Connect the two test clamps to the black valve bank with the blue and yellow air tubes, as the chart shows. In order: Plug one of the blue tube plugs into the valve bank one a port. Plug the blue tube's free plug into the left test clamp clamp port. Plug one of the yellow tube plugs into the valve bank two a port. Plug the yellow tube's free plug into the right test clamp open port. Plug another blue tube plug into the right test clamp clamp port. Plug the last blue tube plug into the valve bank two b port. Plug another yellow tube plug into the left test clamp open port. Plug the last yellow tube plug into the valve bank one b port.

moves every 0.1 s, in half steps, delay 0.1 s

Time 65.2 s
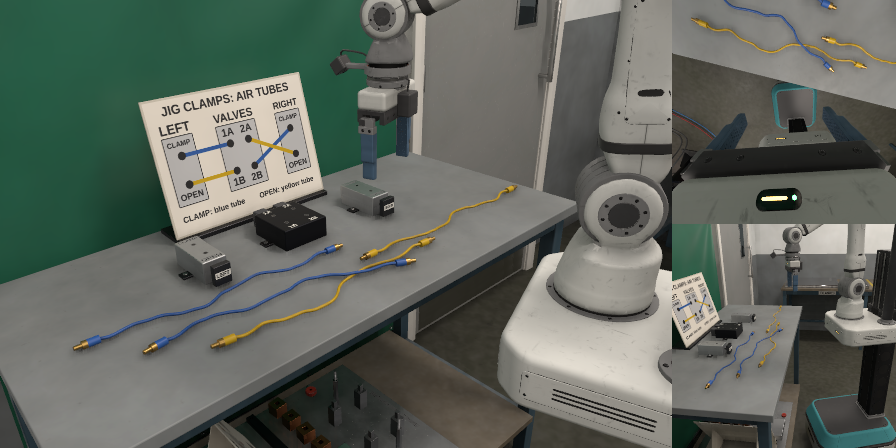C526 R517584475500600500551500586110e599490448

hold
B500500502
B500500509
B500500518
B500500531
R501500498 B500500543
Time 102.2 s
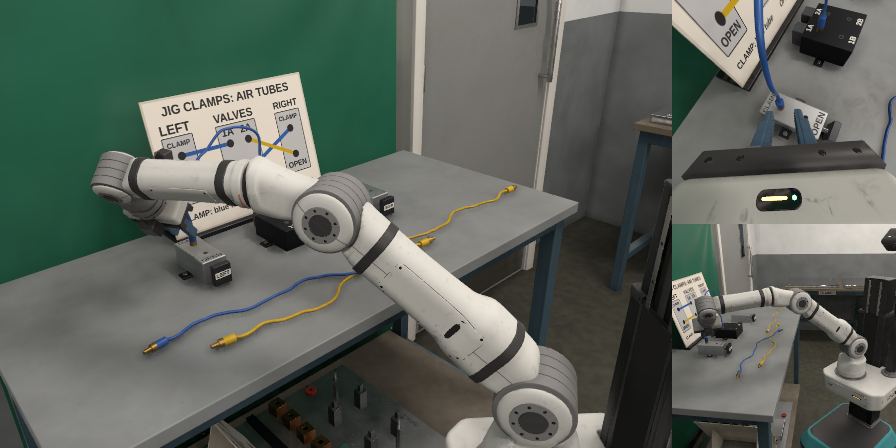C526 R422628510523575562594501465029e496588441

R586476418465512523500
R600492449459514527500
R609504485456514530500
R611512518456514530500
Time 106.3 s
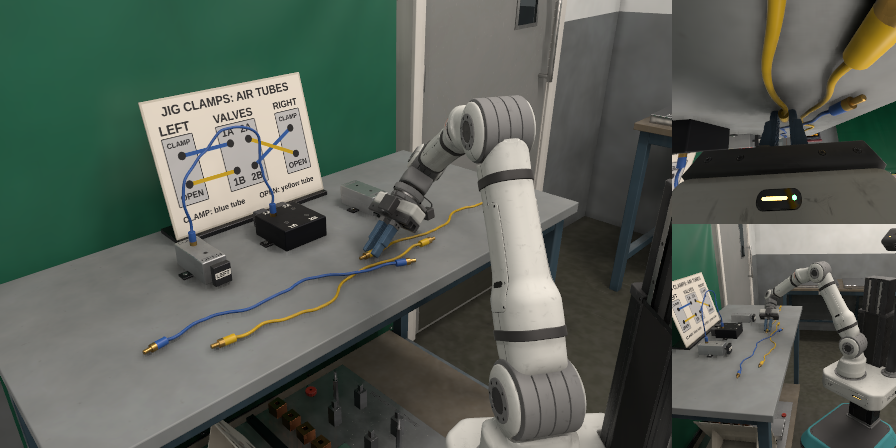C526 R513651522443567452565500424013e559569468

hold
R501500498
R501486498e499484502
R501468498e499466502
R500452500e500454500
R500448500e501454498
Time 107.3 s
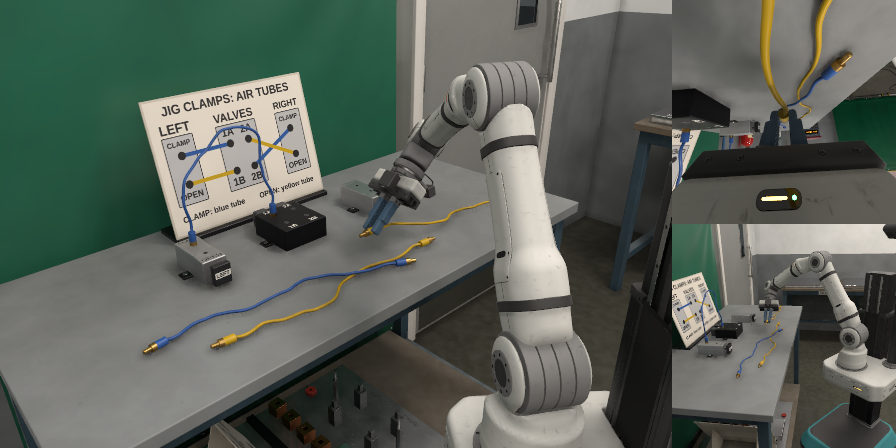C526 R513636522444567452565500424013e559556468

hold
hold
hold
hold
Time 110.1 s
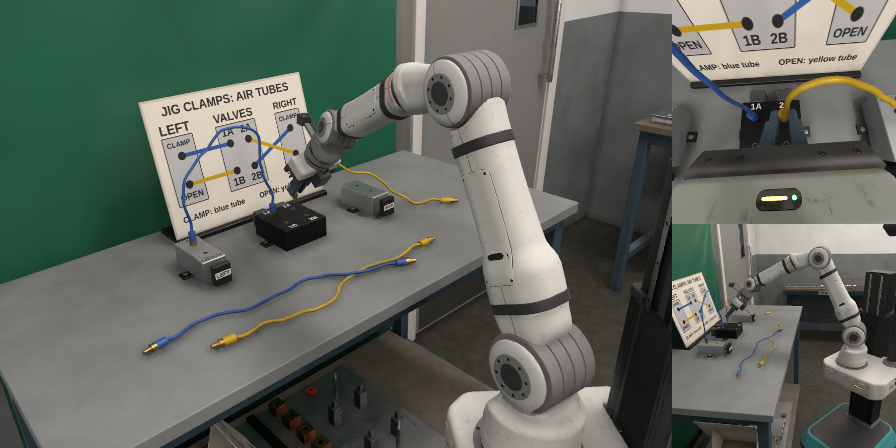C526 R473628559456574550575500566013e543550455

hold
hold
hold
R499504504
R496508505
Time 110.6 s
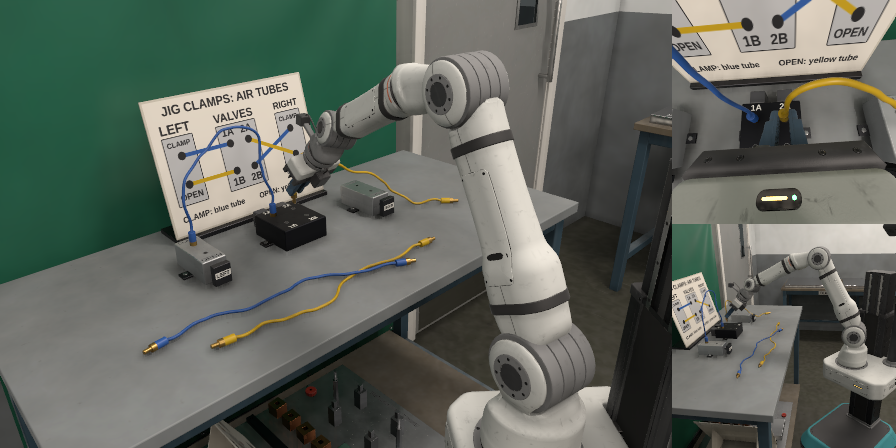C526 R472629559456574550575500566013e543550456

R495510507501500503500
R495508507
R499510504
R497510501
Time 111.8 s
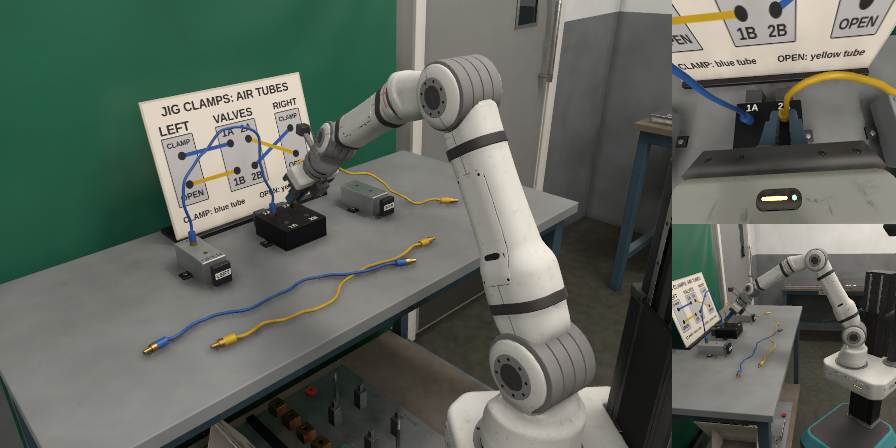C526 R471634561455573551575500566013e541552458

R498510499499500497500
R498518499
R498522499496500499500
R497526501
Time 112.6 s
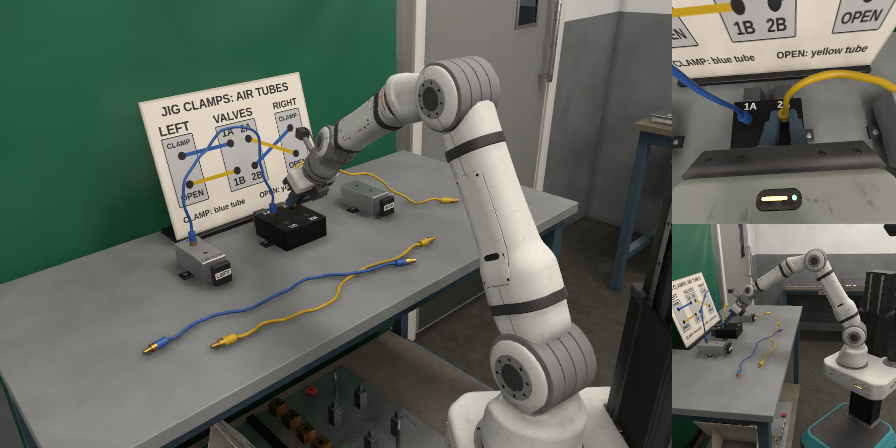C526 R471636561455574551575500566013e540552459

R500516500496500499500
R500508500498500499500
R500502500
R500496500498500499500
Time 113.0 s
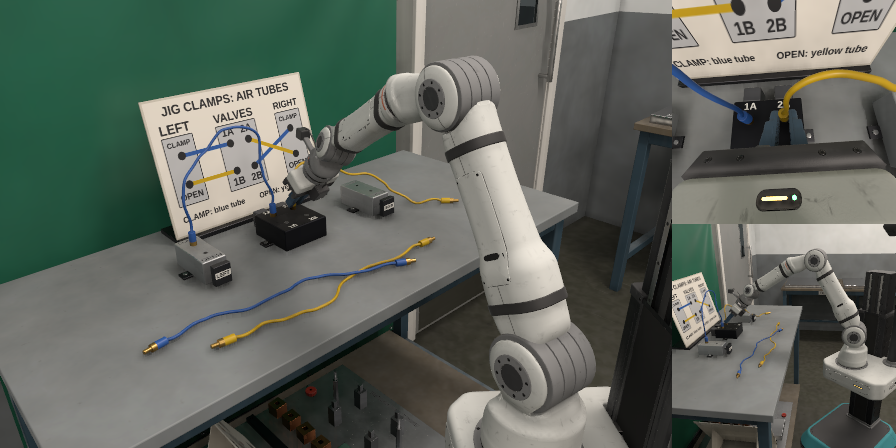C526 R471636561455573551575500566013e540552459

hold
hold
hold
hold
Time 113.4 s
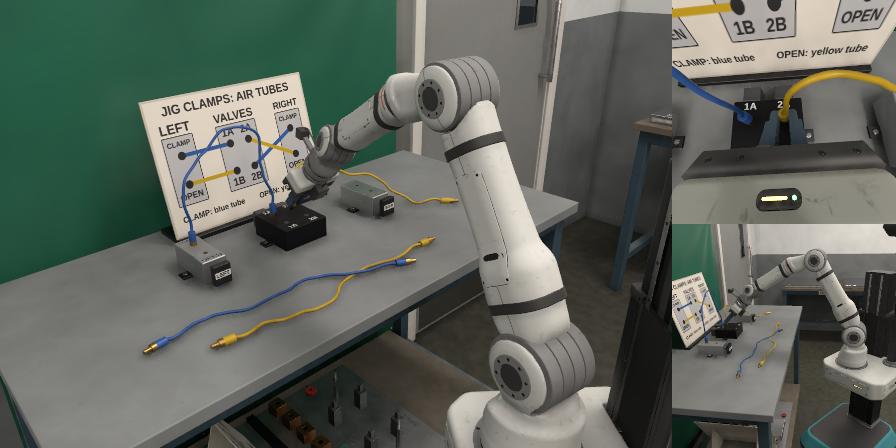C526 R471636561455574550575500566013e540552459

hold
hold
R500496500502500501515
hold
hold
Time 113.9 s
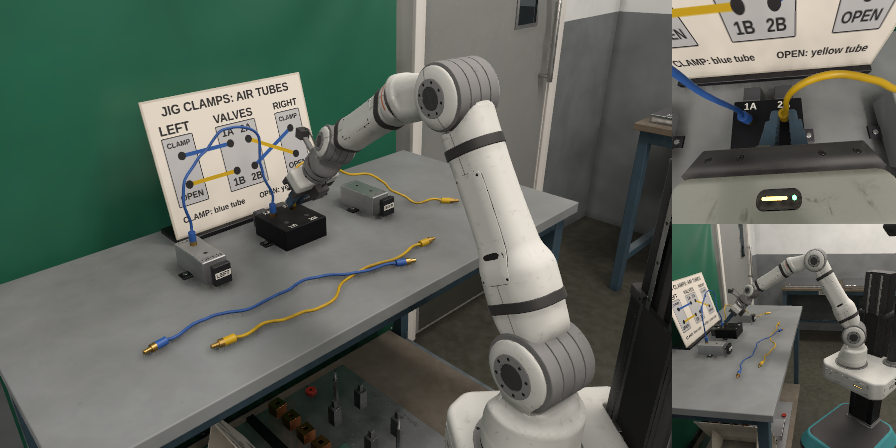C526 R471636561455574551575500566013e540552459

hold
hold
hold
R504496495
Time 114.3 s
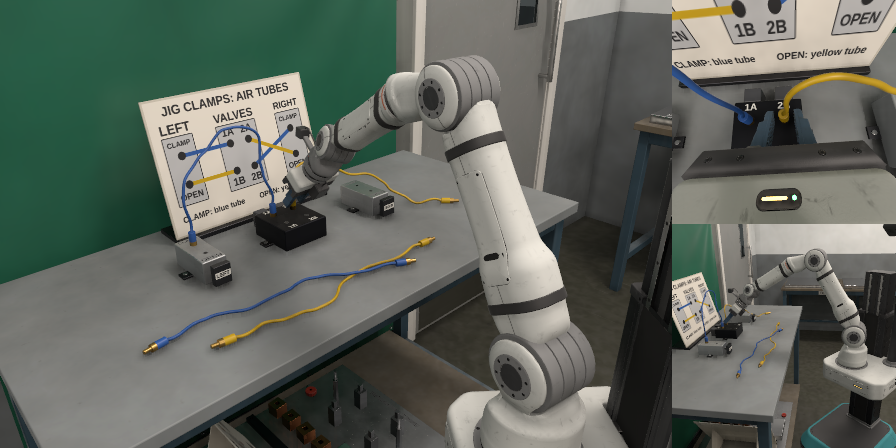C526 R471636561455574551575500566028e541552459

R508488490
R522472483
R540456475498500499500
R564450478495496490500
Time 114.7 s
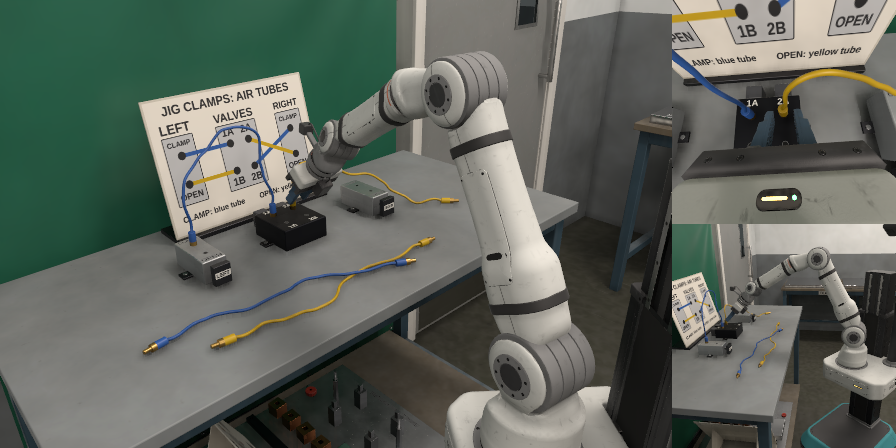C526 R475632558455574551575500566028e543550456

R594458492487488473500
R610474509479484460500
R614486521475480449500
R613494525473478442500
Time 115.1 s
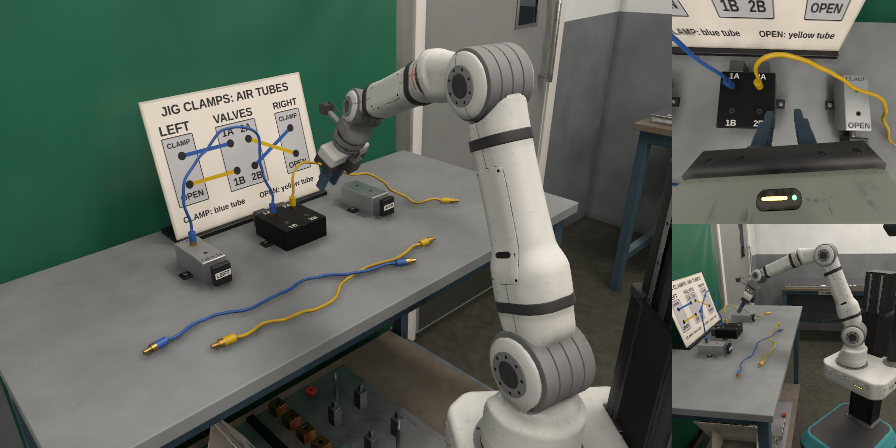C526 R494624557468586539568493573028e550547452

R613498529471478441500
R613498534470478441500
R611502541470476439500
R603510549472476440500
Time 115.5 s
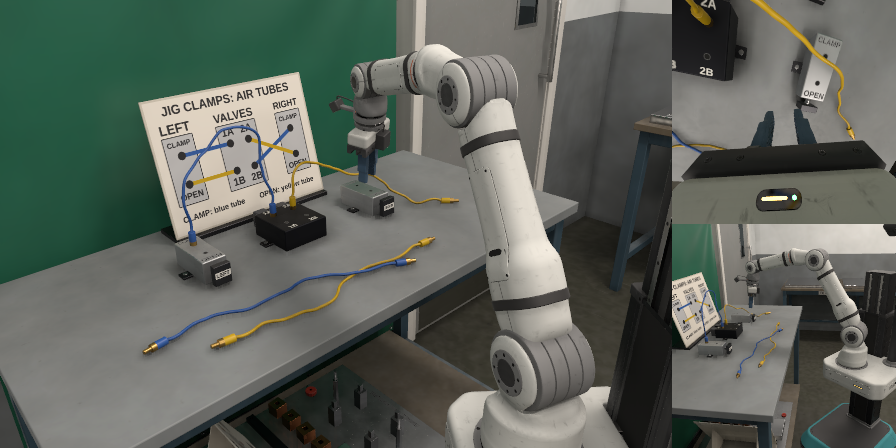C526 R518623563502599516550485586028e548553464

R598516556472478440500
R594520563471478441500
R587524569471478441500
R584526572474476440500
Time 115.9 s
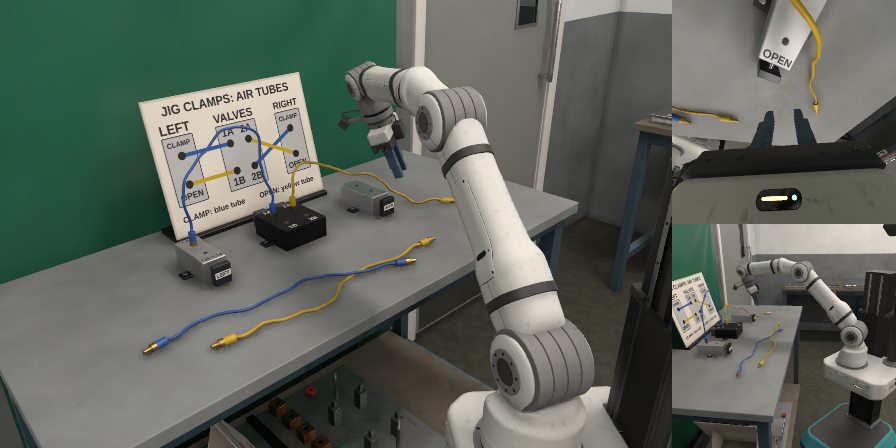C526 R538626575540592500528488595028e543568483

R582528575474476440500
R572536567478482453500
R556552554485488468500
R538550534492492482500
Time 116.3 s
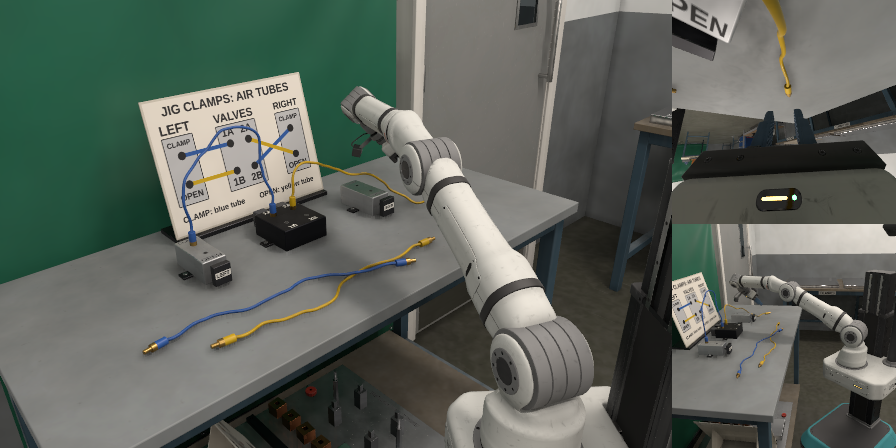C526 R554633589570571493511498599028e539595502

R517542517
R504526506
R498512499501500498500
hold
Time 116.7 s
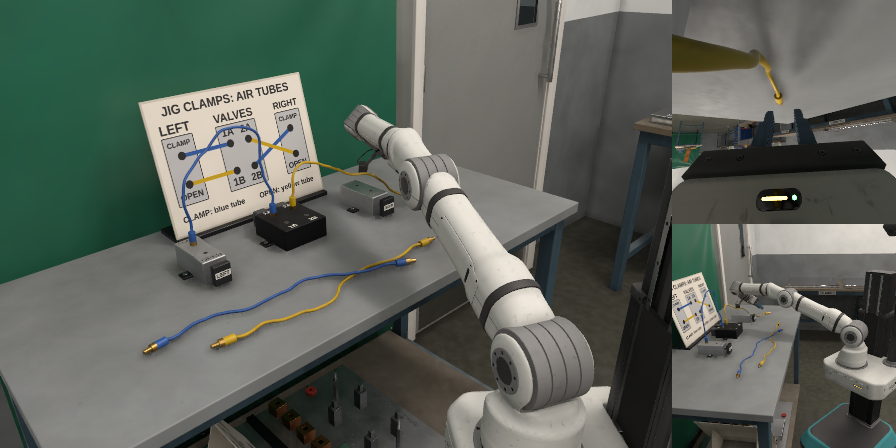C526 R557640592574567493509500600028e539605506

hold
hold
R509504499
R517506496
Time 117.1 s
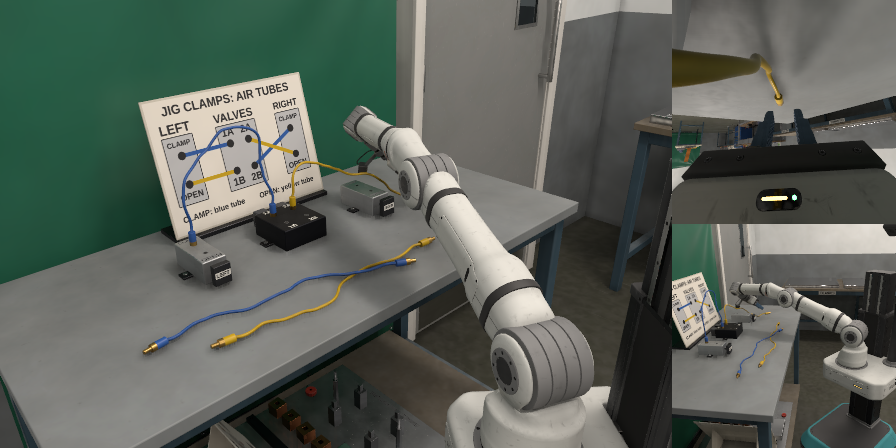C526 R557640592574567494509500600028e539604506

R532512491500498500500
R539520488
R537532487499498502500
R530540490
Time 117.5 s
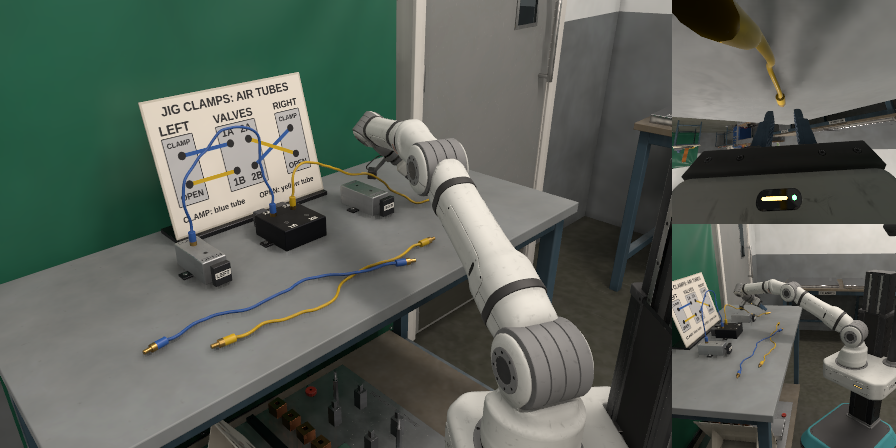C526 R564644590574567494508500600028e542596504

R515534495
R504524500
R500514500
R500508500
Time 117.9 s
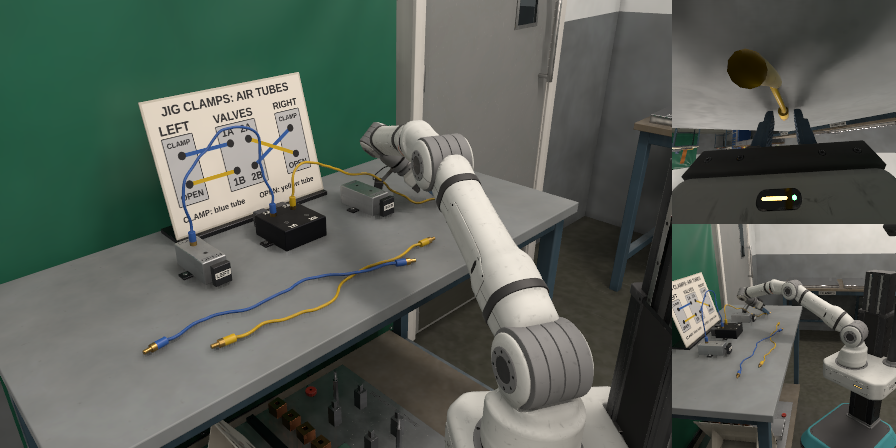C526 R567650589574567494507500600028e544594503

hold
R500502500500500500472
hold
hold
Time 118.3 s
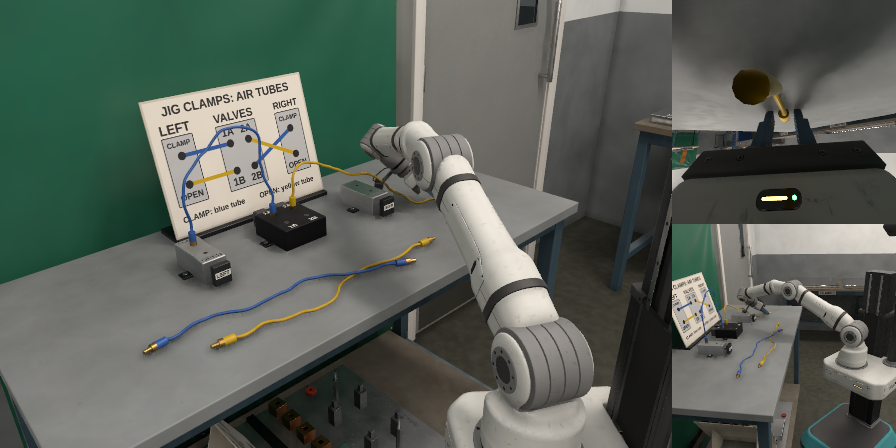C526 R567651589574567494507500600023e544594503

hold
hold
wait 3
R499490502
R499474502
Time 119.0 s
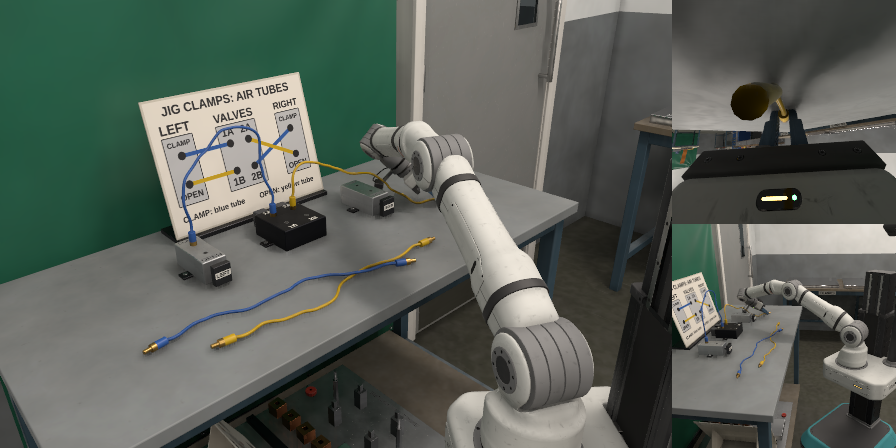C526 R567651589574567494507500600014e544594503

R498446499500498504500
R494426498501498513500
R480428496501498537500
R465442497500498560500
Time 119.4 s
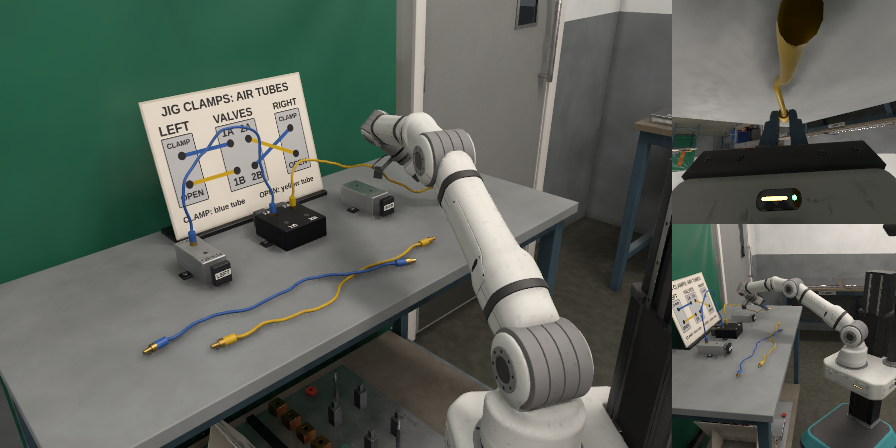C526 R566641589571570495506500600014e545590501

R450454495501498574500
R438462495502496578500
R425470494499496579500
R419476492499496579500
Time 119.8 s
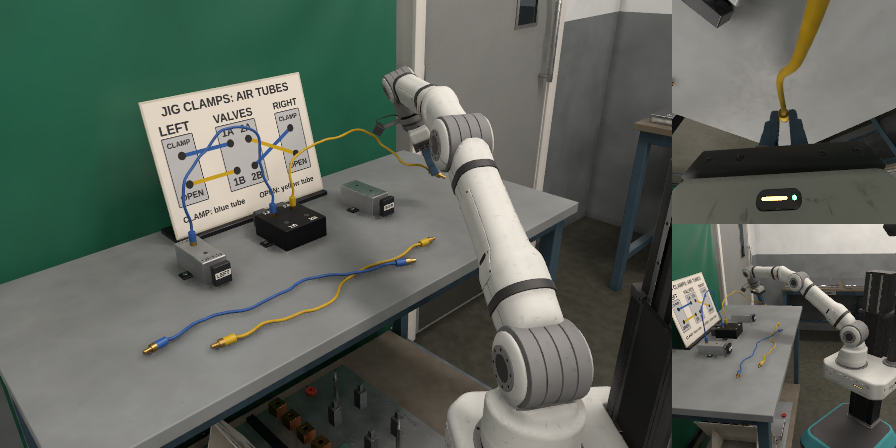C526 R556631588531595498504501600014e552582498

R417484491502496578500
R416486490502496578500
R416488490499496579500
R417492493500498577500
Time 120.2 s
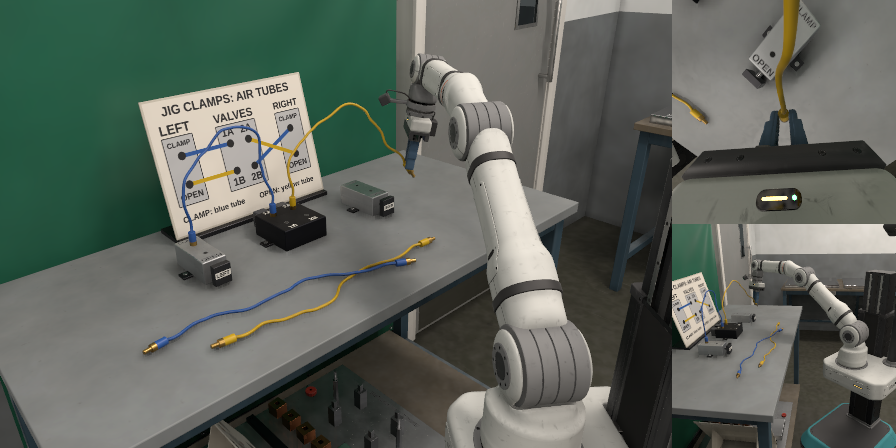C526 R539626586476597499500501600014e560577495

R420500495501498563500
R427508495501500546500
R443514497499500525500
R465514497
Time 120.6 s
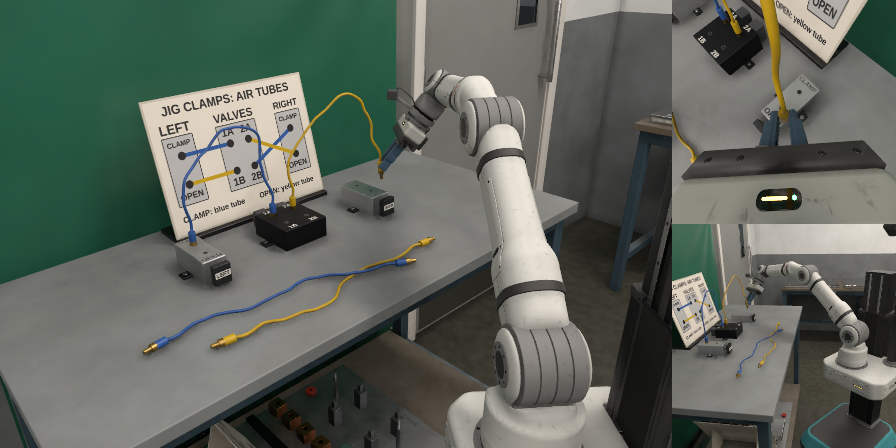C526 R523626585436577499498500600014e563575493

R484510498
hold
hold
hold
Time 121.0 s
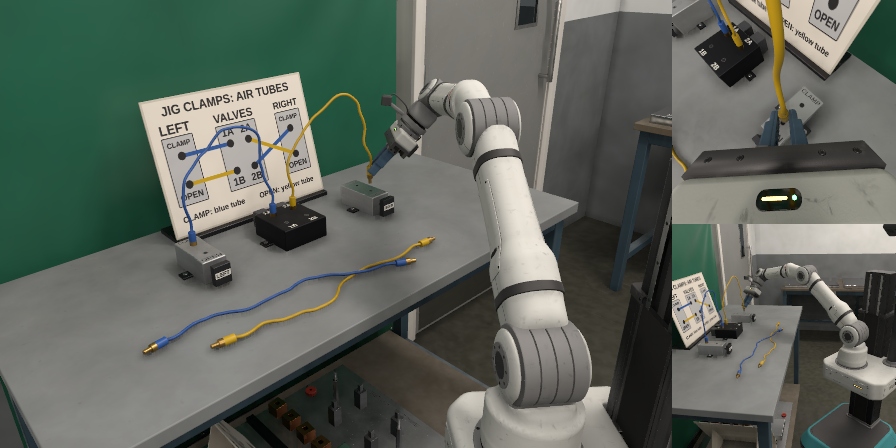C526 R518628585433574498498500600014e562575493

hold
hold
hold
R501504498
R500510496502500501500
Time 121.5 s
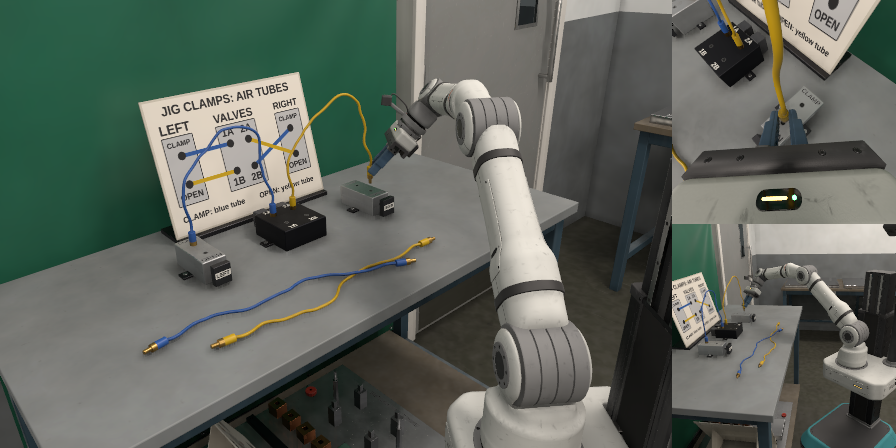C526 R518628585433574498498500600014e562575493

R500512494
R500512494
R501512496
R500512500
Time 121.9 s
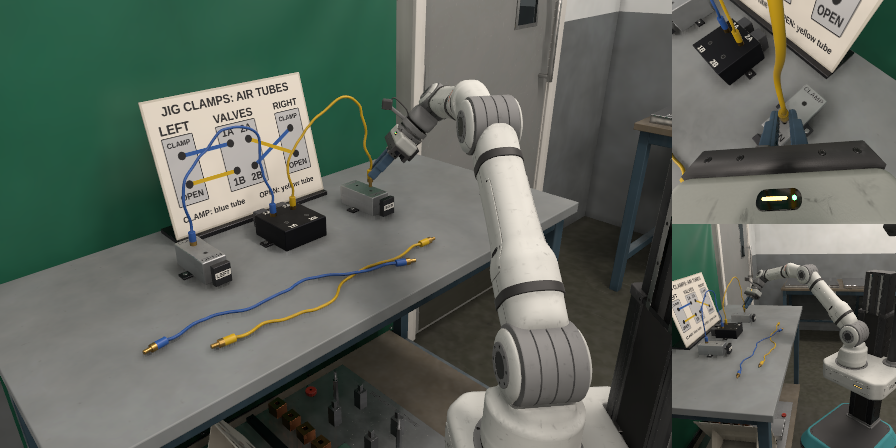C526 R518630584433574499498499600014e562574492

R500512500
R500512500
R500512500
R500512500
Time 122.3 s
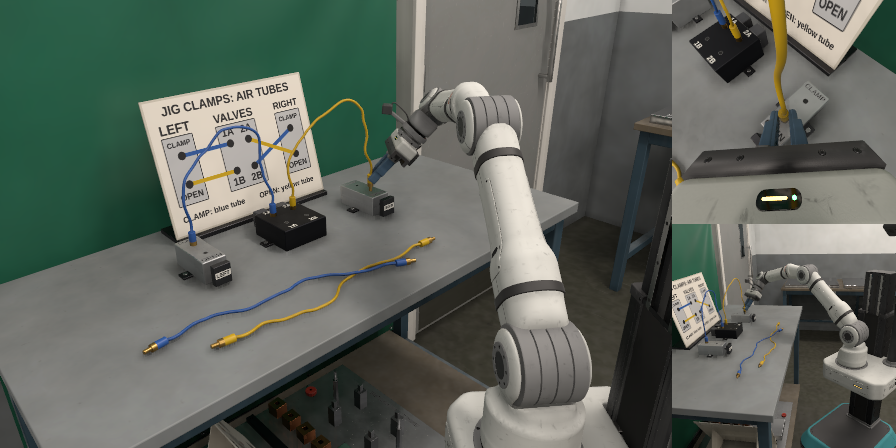C526 R518633584433574499498500600014e562574493

hold
hold
hold
hold
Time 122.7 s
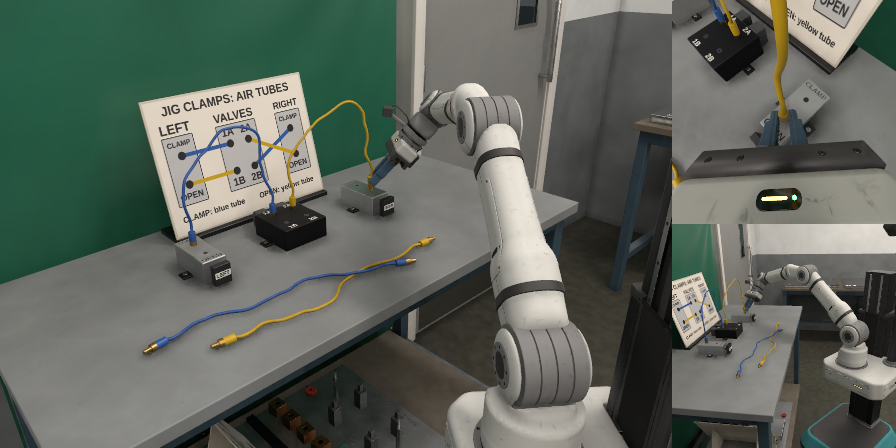C526 R518634584433574499498500600014e562575493

R500510500
R500518500501498498500
R498522499
R498526499498500495500
R498528499
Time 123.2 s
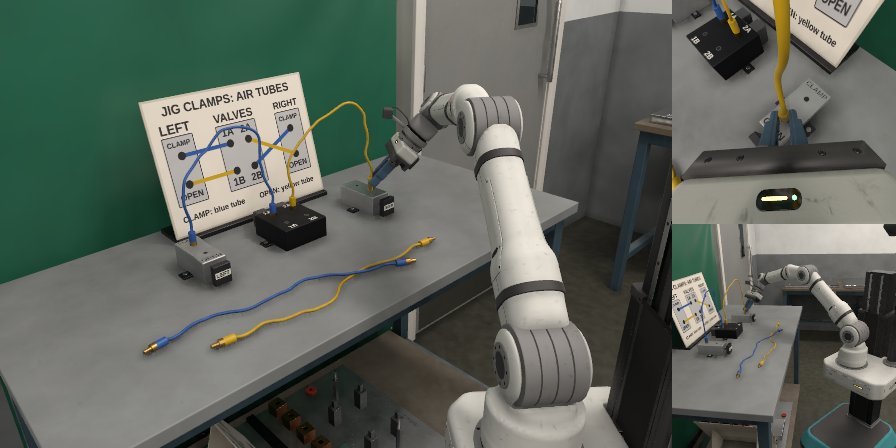C526 R518635584432574499497499600014e562575493

R498522499
hold
hold
R500516500499500497500
R500508500498500499500
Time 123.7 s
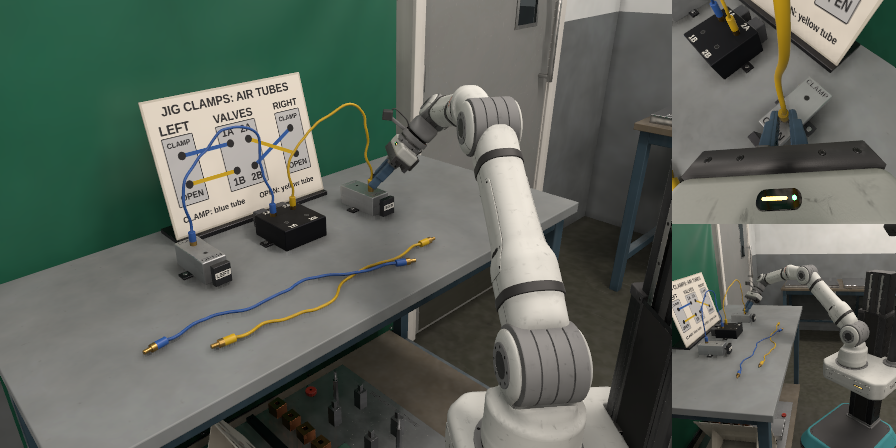C526 R518636584433574499497499600014e562575493

R500502500
R500498500
R500496500
R500496500500500500500
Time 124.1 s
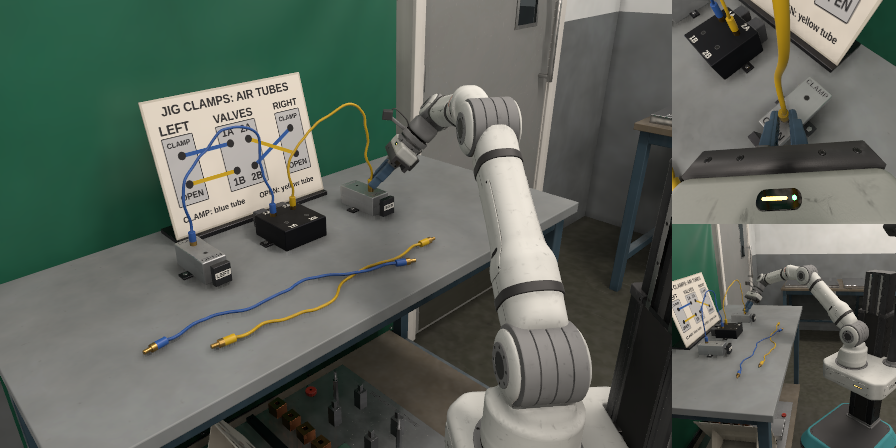C526 R518636584433574498497500600014e562575493

hold
hold
R500496500500500500515
hold
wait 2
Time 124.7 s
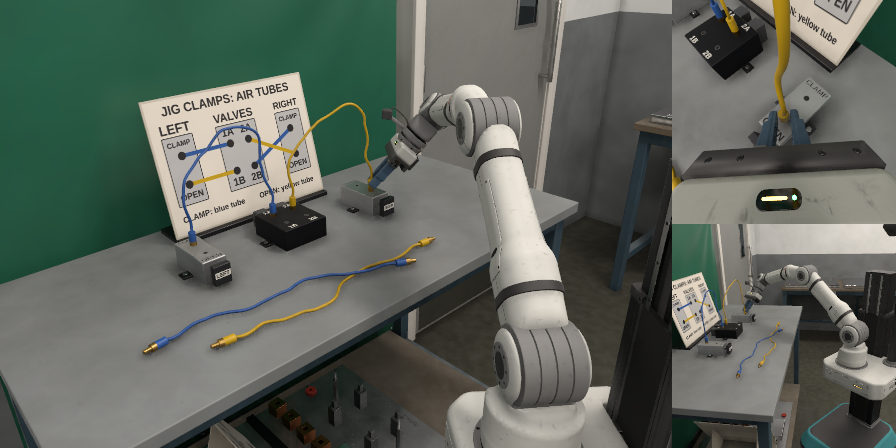C526 R518636584433574498497500600022e562575493

R500502500
hold
R504496500
R513488501
R526472493
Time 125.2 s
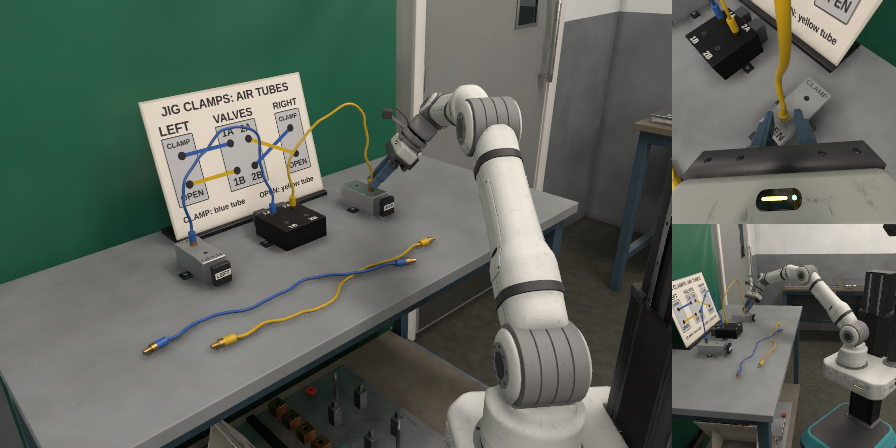C526 R518635584433574498497500600029e562575493

R540454479
R540456453503498486500
R525476420508494464500
R506498397510490446500
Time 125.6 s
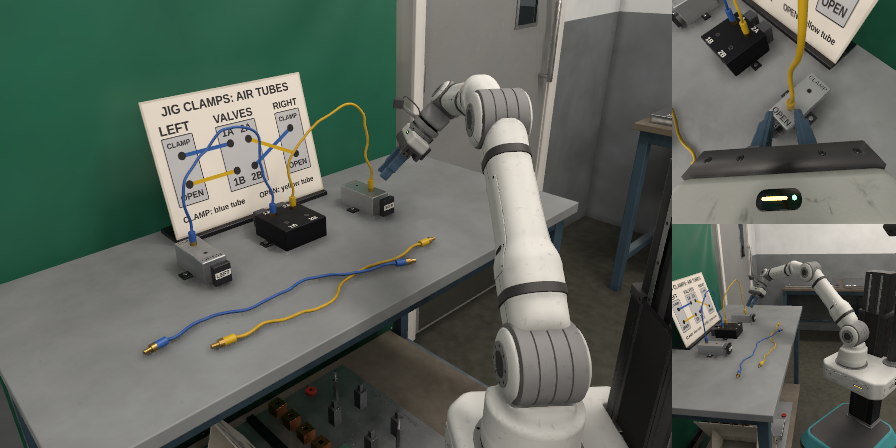C526 R526628579435576499497499600029e565569488

R499510394510490435500
R498516400513490430500
R498514402513488428500
R498510402513488428500
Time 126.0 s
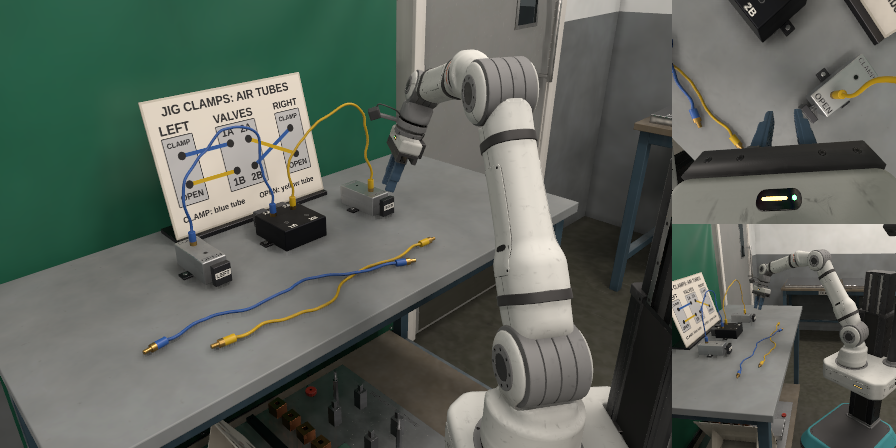C526 R526629558473596502489495599029e557553467

R499508405513490430500
R497506404513490430500
R498504402511488427500
R495504403513488428500
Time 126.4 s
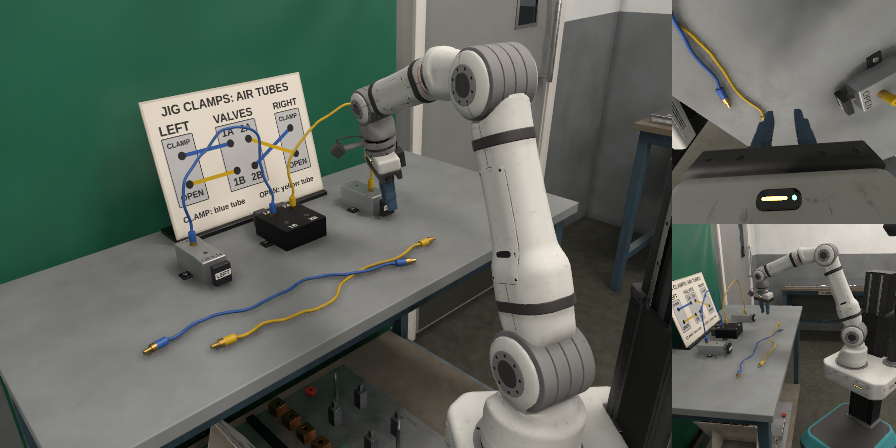C526 R526631537523597511479494597029e550546451

R494504405513490430500
R493514414510492442500
R493532426507494460500
R494540448504496478500
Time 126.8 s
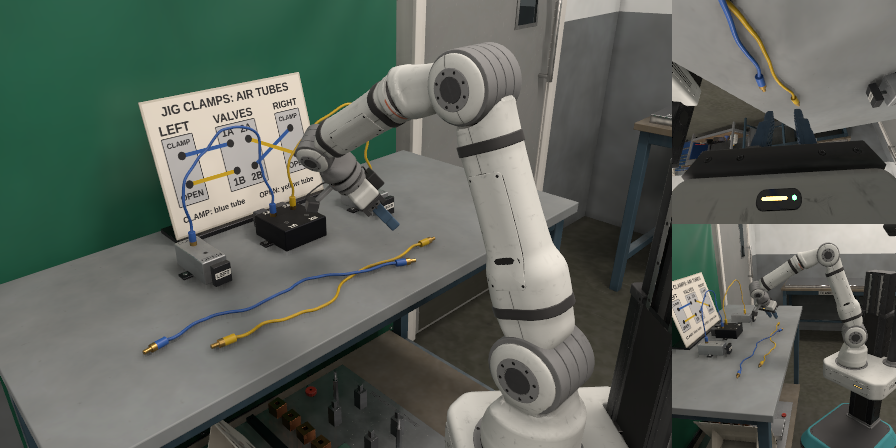C526 R524633518564574521469499595029e542546444

R497536475502498490500
R498526495
hold
hold
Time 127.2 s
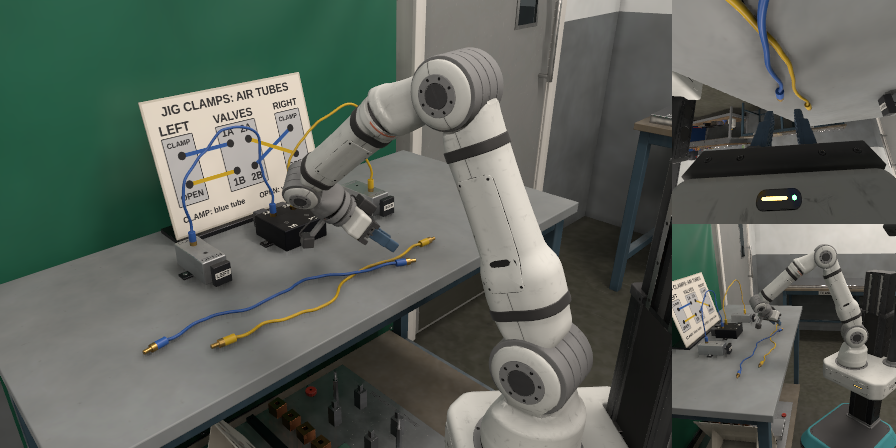C526 R524640511571567524468500595029e537547444

R500500500
hold
R504504500500502500500
R513510501
R523524502500506500500
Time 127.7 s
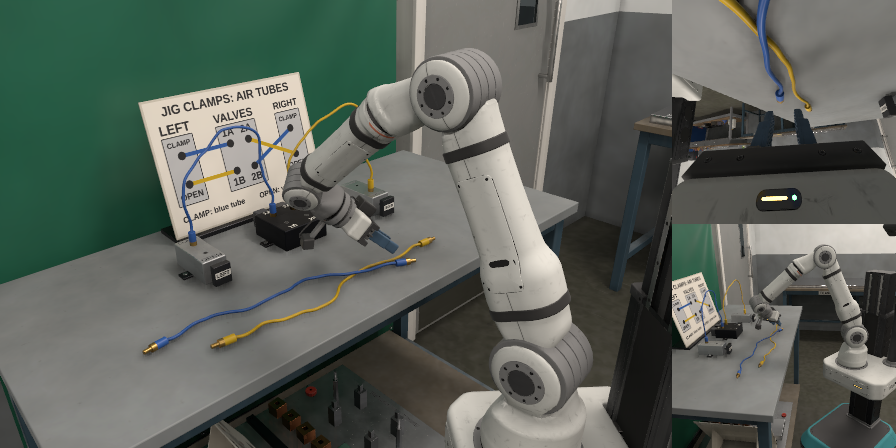C526 R524640511571567524468500595029e537547444

R531538504499508502500
R528544505499508502500
R514536501
R504524500
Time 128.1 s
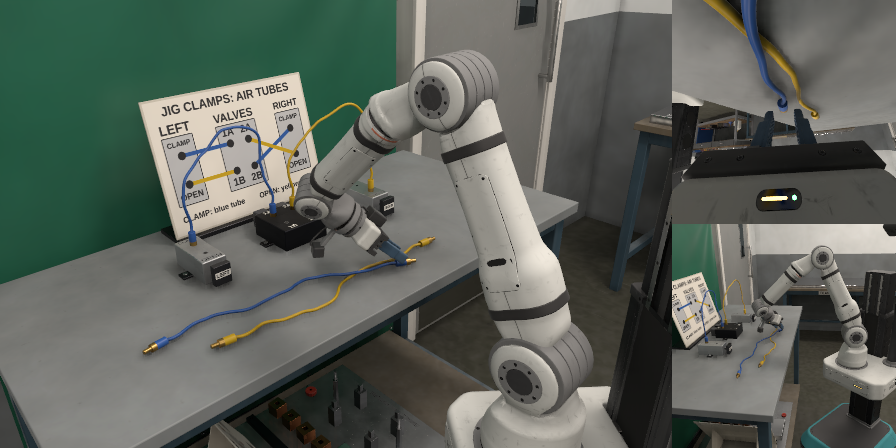C526 R529647512571567520473500596029e537549447

R500514500
R500512500498500499471
hold
hold
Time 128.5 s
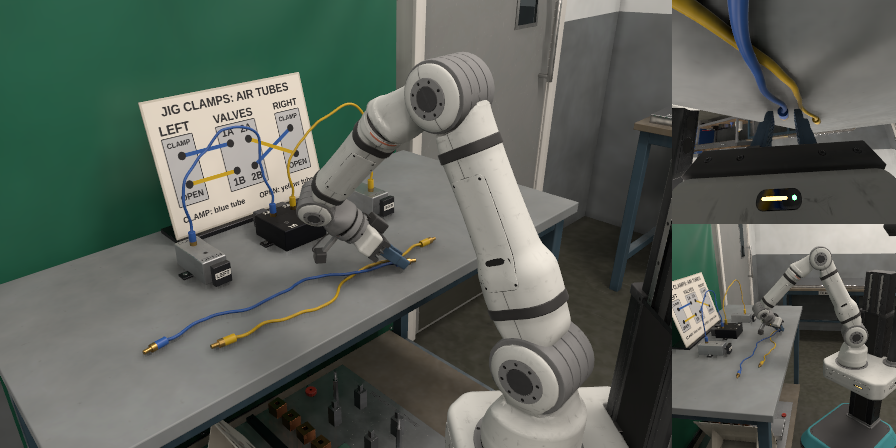C526 R530650512572567521473499596028e535549449

hold
hold
hold
hold
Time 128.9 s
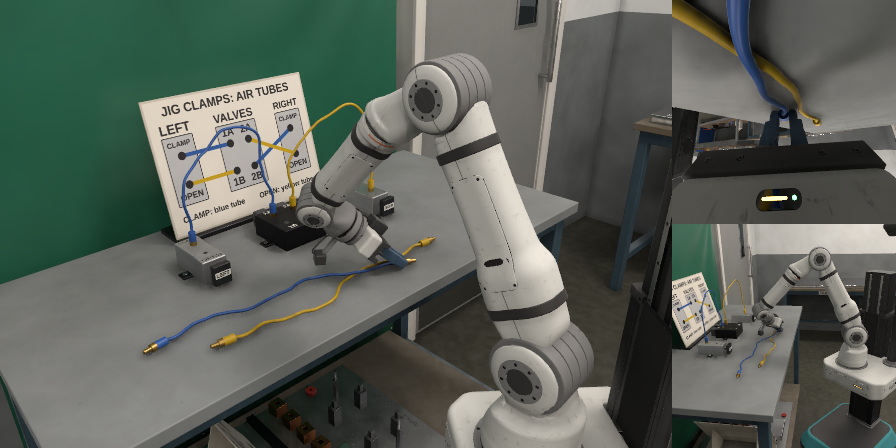C526 R530651512572567520473500596014e535550449

hold
R501492498
R501478498
R502450501
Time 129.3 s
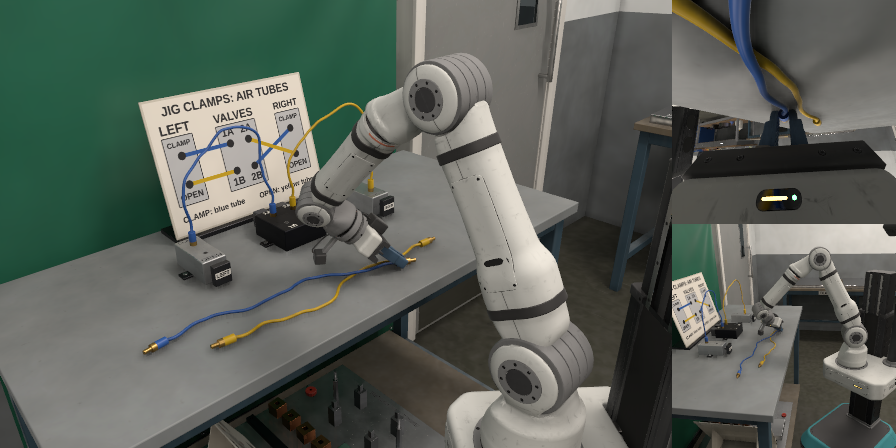C526 R530650512572567520473501596014e535550449

R502428507500500504500
R502414527498502516500
R506414550493504528500
R511438575491504539500
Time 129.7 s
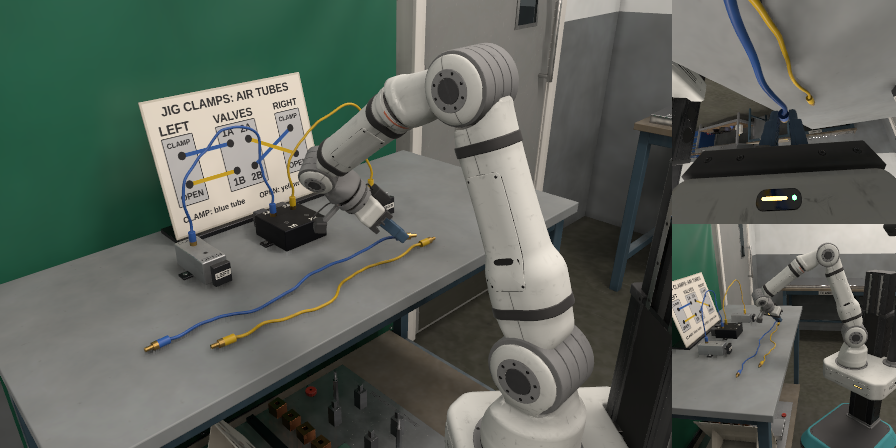C526 R530634515566573518474500597014e542546444

R513466593492504548500
R514482602492504553500
R513488604491504555500
R510490605490504554500
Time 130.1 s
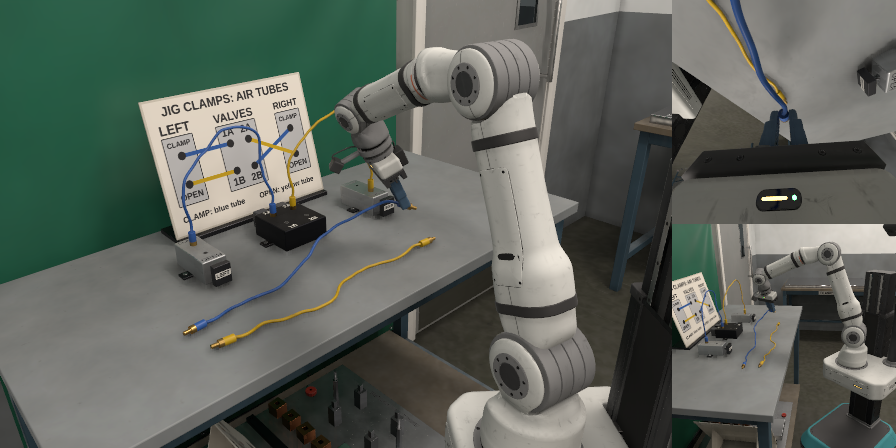C526 R533627535537592511478498597014e550545447

R510488605490504554500
R510488605489506556500
R510488605491506557500
R506488605491506555500
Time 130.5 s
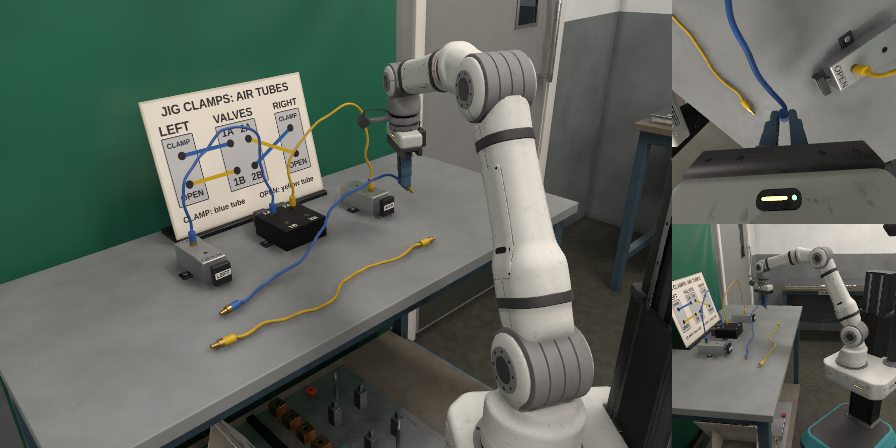C526 R535624557498600502483497598014e555551463

R497488606490506554500
R478494605489504556500
R458500602489504556500
R433508590490506554500
